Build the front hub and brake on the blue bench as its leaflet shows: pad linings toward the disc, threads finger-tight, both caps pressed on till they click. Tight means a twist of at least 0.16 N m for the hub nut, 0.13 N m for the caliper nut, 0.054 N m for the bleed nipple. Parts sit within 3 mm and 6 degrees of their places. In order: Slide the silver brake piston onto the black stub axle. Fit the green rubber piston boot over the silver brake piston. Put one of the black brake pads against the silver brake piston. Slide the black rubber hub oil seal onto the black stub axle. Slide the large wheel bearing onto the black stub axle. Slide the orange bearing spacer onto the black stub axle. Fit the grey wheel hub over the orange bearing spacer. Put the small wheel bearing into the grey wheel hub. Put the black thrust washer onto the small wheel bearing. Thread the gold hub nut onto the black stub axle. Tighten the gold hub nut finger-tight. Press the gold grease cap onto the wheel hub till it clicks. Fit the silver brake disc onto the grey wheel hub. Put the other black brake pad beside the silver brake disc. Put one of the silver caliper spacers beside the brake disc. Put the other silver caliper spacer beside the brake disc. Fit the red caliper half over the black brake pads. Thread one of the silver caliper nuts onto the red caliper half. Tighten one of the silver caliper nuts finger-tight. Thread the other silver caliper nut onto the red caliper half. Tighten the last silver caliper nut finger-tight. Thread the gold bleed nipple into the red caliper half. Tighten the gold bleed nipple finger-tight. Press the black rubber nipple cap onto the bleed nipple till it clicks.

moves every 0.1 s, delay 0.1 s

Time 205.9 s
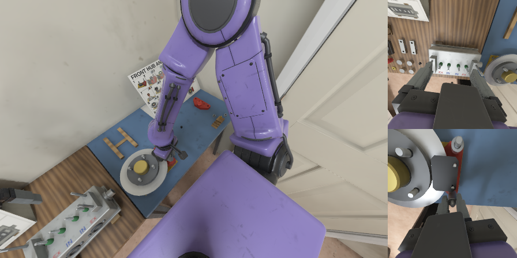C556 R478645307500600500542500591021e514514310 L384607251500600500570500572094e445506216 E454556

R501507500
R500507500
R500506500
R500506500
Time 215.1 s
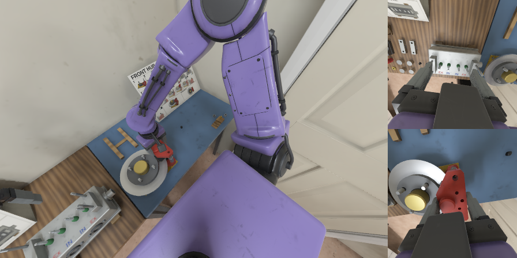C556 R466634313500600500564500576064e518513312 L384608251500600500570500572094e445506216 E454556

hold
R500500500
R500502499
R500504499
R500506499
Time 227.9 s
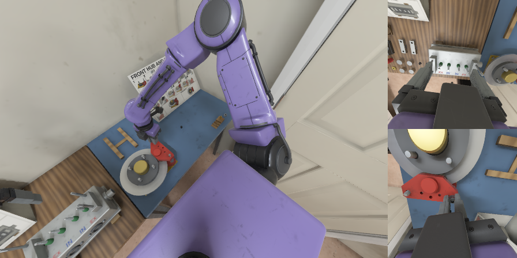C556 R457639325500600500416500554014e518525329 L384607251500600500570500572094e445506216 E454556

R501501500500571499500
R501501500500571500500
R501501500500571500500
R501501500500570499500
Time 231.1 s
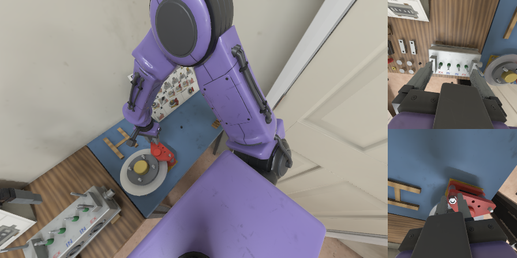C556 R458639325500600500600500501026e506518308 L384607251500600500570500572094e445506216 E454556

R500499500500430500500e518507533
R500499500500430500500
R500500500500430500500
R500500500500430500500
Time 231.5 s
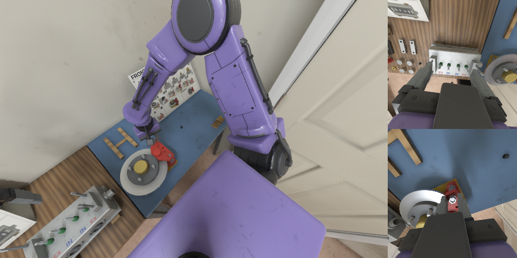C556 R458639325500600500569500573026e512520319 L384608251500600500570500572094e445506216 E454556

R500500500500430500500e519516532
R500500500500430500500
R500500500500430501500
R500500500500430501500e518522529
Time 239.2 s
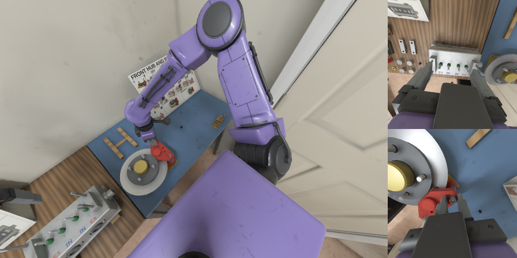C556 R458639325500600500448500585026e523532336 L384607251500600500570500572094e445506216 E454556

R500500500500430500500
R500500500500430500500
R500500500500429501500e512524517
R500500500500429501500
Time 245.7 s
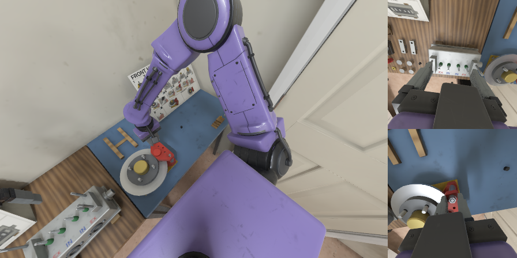C556 R458639325500600500553500585026e515523324 L384607251500600500570500572094e445506216 E454556

R500500500500434501500e518519529
R500500500500434500500
R500500500501434500500
R500500500501434500500e515522525
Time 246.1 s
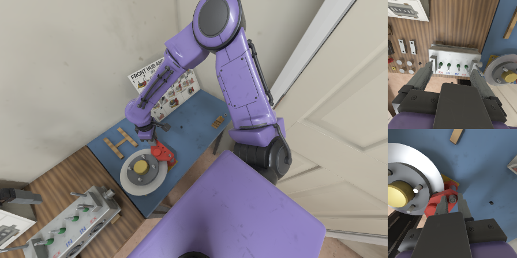C556 R458639325500600500480500598026e520529333 L384607251500600500570500572094e445506216 E454556

R500500500500433500500
R500500500500433500500
R500500500500434500500
R500500500500434501500e512523517
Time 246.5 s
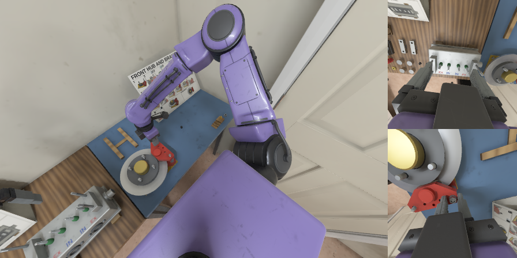C556 R458639325500600500418500557026e525537340 L384608251500600500570500572094e445506216 E454556

R500500499500434501500
R500500500500445501500
R500500500500465500500
hold
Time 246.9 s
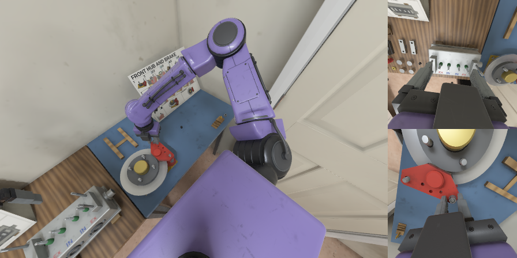C556 R458639325500600500400500491026e528543345 L384608251500600500570500572094e445506216 E454556

hold
R500500500500499500482
hold
hold
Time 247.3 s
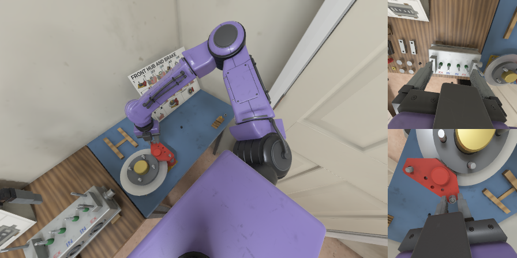C556 R458639325500600500402500483015e528543345 L384608251500600500570500572094e445506216 E454556

hold
R500500500500513500500e500498499
R500500500500534500500
R500500500500555500500
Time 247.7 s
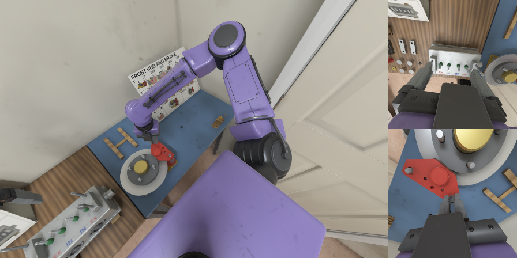C556 R458639325500600500400500495014e528542344 L384608251500600500570500572094e445506216 E454556

R500500500500567500500e490478485
R500500500500571499500
R500500500500571499500
R501500500500571499500e486477479
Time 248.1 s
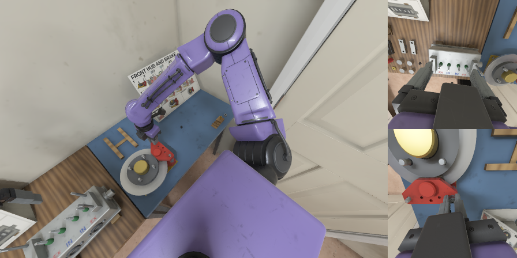C556 R457639325500600500425500566014e524535339 L384608251500600500570500572094e445506216 E454556

R501500500500571499500
R501500500500572499500
R501500500500572499500
R501500500500572500500e482480470
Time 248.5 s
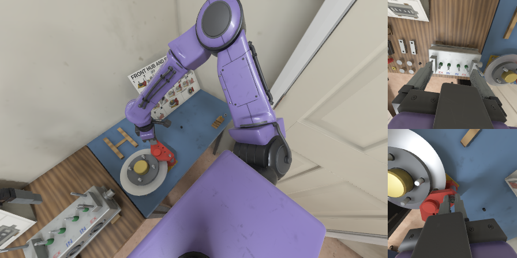C556 R458639325500600500497500600014e519527330 L384608251500600500570500572094e445506216 E454556

R501500500500571500500
R501500500500571499500
R501500500500571499500
R500500500500559499500e484489474
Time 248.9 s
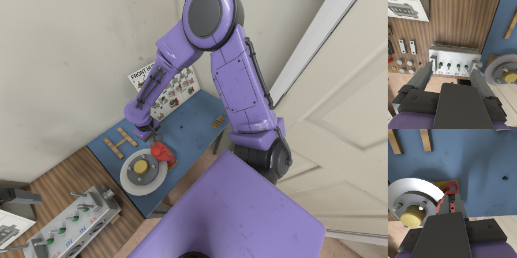C556 R458639325500600499571501571014e513521320 L384607251500600500570500572094e445506216 E454556

R500500500501538500500
hold
R500500500500505500500
hold
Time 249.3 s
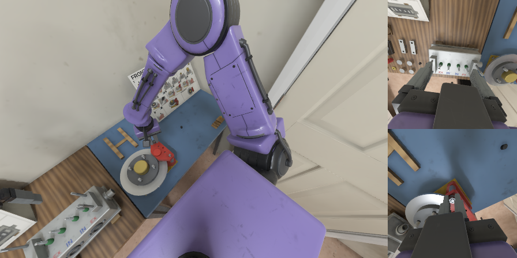C556 R458640325500600500590500543014e510520316 L384608251500600500570500572094e445506216 E454556

hold
R500500500500506500500
R500500500500513500500
R500500500500519500500
R500500500500520500500
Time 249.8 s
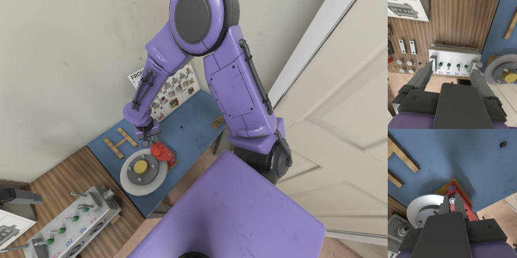C556 R458640325500600500593500536014e509519314 L384608251500600500570500572094e445506216 E454556

R500500500500520500500
R500500500500521500500
R500500500500521500500
R500500500500520500500
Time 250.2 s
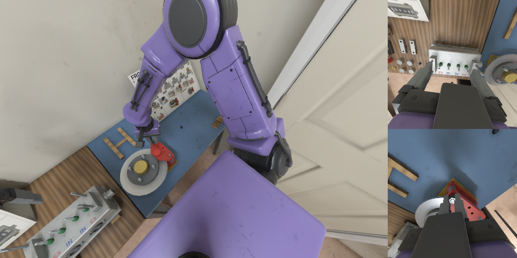C556 R458640325500600500599500513014e508518311 L384608251500600500570500572094e445506216 E454556

R500500500500516500500
R500500500500512500500
R500500500500509500500
R500500500500498500500
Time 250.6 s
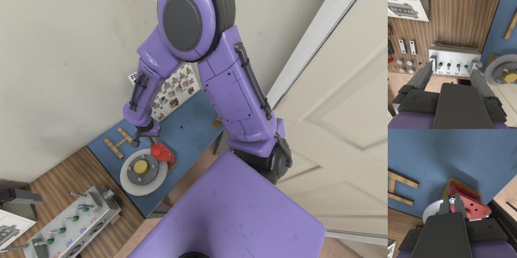C556 R458640325500600500600500496014e506518309 L384608251500600500570500572094e445506216 E454556

hold
hold
hold
hold
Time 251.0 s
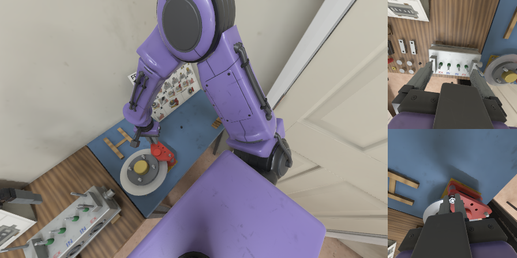C556 R458640325500600500600500498014e507518309 L384608251500600500570500572094e445506216 E454556

R500500500500504500500
R500500500500507500500
R500500500500508500500
hold
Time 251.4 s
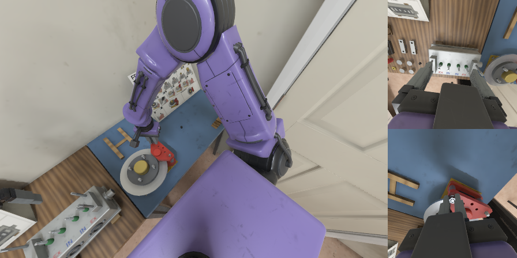C556 R458640325500600500600500493014e506518309 L384608251500600500570500572094e445506216 E454556

hold
hold
R500500500500500500514
R500500500500500500512
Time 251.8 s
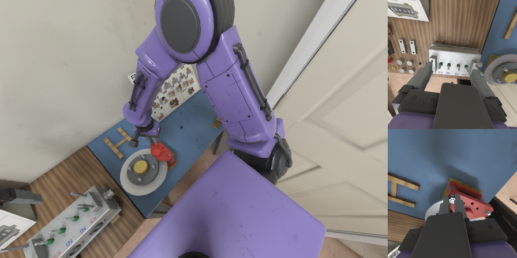C556 R458640325500600500600500491028e506518309 L384608251500600500570500572094e445506216 E454556

hold
hold
R500498500
R500490500
R502481501
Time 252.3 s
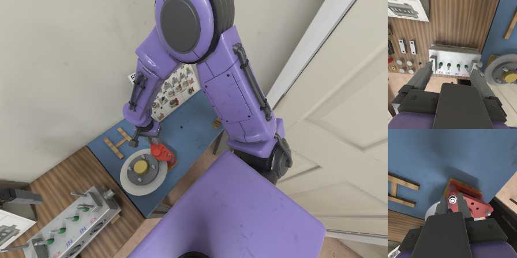C556 R458639325500600500600500492026e507518308 L384608251500600500570500572094e445506216 E454556

R511478507
R524481514
R538491523
R548500530
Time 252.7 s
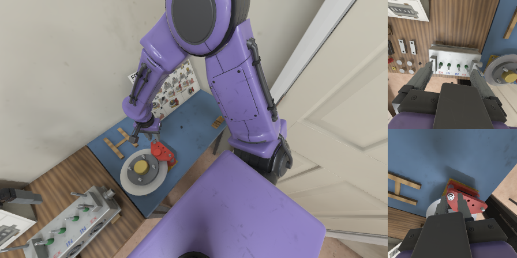C556 R462633328500600500600500491026e514513309 L384608251500600500570500572094e445506216 E454556

R554507534e532496520
R556511535500501500500e532499522
R556512534e531501522
R556513534e530503520
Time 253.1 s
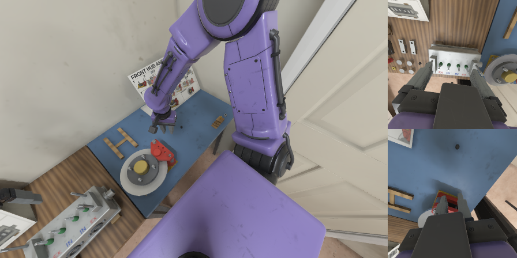C556 R479635338499600500600501491026e525512316 L384608251500600500570500572094e445506216 E454556

R556512535e530504519
R557513535501500499503e531506519
R557512536
R557513535
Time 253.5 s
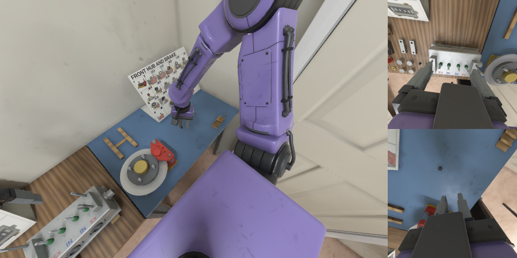C556 R497639350499600500600501491029e536514322 L384608251500600500570500572094e445506216 E454556

R556512535
R556512535
R556512536
R557513536
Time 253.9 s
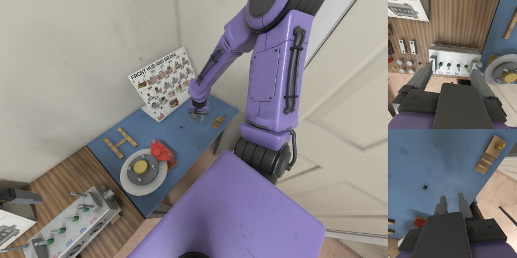C556 R516643361499600500600501491029e547518328 L384608251500600500570500572094e445506216 E454556

R558513537e538518514
R557512536e539520512
R557512536
R557513536500501499500e530521510
